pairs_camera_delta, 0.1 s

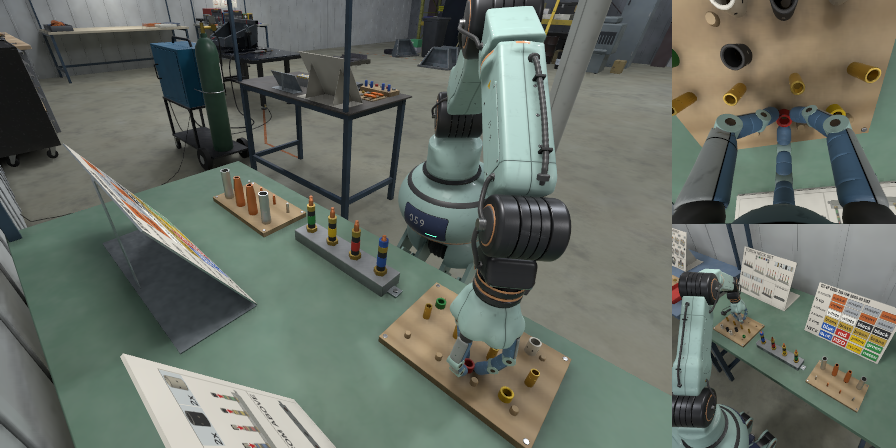R 207 213 520, -1 83 55, 9 55 -83, 16, tips 0 -16 147, 14 8 147, -14 8 147. Base. Camera 496, 2 -83 -56

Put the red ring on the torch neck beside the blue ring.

position x=+0 y=-5 z=-3 grip=-15 thumb thumb_x=+0 thumb_y=+6 thumb_z=-4 index index_x=-9 index_y=-6 index_z=-6 middle middle_x=+10 middle_y=-6 middle_z=-6 | base forward=+0 left=+0 turn_left=+0.0
